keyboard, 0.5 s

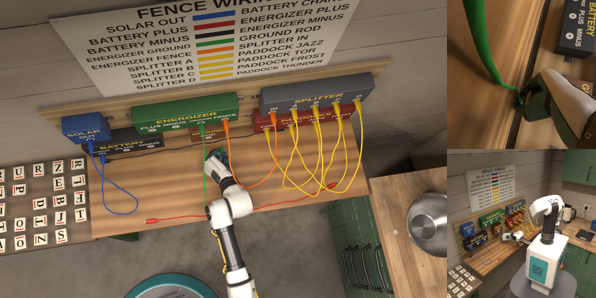R -11 1283 344, 25 54 80, -95 -3 31, 0, tips 15 37 124, 15 60 127, 7 44 67, -10 40 60, -21 40 54. Base. Camera 1293, 0 96 27, 100 0 0

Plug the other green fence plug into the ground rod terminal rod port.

> r9 w1 middle 0 0 -3 ring 0 1 -3 little 0 1 -2
